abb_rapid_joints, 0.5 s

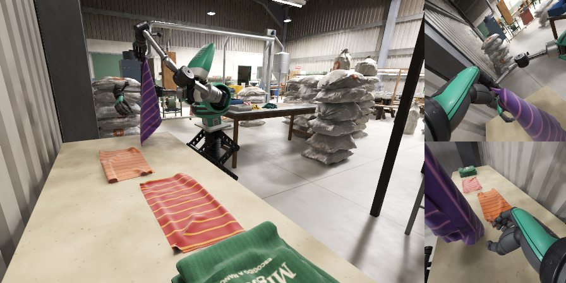R joints 101 37 -89 58 142 -78 -21, 572 -113 1042, -52 40 -75, 61 79 1, 38, tips 15 20 124, 21 73 125, 4 73 125, -12 74 122, -28 76 110. L joints 121 12 -44 47 117 -99 -33, 473 -4 1375, -4 -34 -94, 8 93 -35, 0, tips 10 -47 122, 21 -50 125, 4 -54 127, -12 -47 122, -27 -49 110. Torso joints 227. Base. Camera 773 1426 1268, -47 -83 -29, -87 49 1
T_ROB_R: MoveAbsJ [101.3,37.0,-88.8,58.3,141.7,-78.1,-21.0], vmax, fine, tool0;
T_ROB_R: g_MoveTo 37.6;
T_ROB_R: Set_thumb [15.1,20.5,124.4];
T_ROB_R: Set_index [20.9,73.2,125.3];
T_ROB_R: Set_middle [3.9,73.0,125.4];
T_ROB_R: Set_ring [-12.1,74.2,122.0];
T_ROB_R: Set_little [-28.0,75.6,109.6];
T_ROB_L: MoveAbsJ [120.6,11.6,-44.1,46.9,117.4,-99.1,-33.1], vmax, fine, tool0;
T_ROB_L: g_MoveTo 0.0;
T_ROB_L: Set_thumb [10.4,-47.3,122.4];
T_ROB_L: Set_index [21.4,-49.8,125.5];
T_ROB_L: Set_middle [3.6,-53.9,126.8];
T_ROB_L: Set_ring [-12.4,-46.6,122.0];
T_ROB_L: Set_little [-27.2,-49.1,109.5];
Set_torso [226.8];
Set_base [0.0,0.0,0.0];

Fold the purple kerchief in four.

T_ROB_R: MoveAbsJ [102.4,27.8,-90.4,50.7,139.9,-85.1,-33.4], vmax, fine, tool0;
T_ROB_R: g_MoveTo 37.4;
T_ROB_R: Set_thumb [15.0,21.1,124.6];
T_ROB_R: Set_middle [3.8,72.5,125.4];
T_ROB_R: Set_ring [-12.1,74.9,122.0];
T_ROB_R: Set_little [-28.0,75.5,109.6];
T_ROB_L: MoveAbsJ [120.8,11.5,-44.1,46.8,117.4,-99.1,-33.1], vmax, fine, tool0;
T_ROB_L: g_MoveTo 0.1;
T_ROB_L: Set_thumb [20.6,-80.5,102.8];
T_ROB_L: Set_index [18.2,-29.0,114.2];
T_ROB_L: Set_middle [4.9,-40.3,119.4];
T_ROB_L: Set_ring [-12.4,-46.5,122.0];
T_ROB_L: Set_little [-27.2,-49.0,109.5];
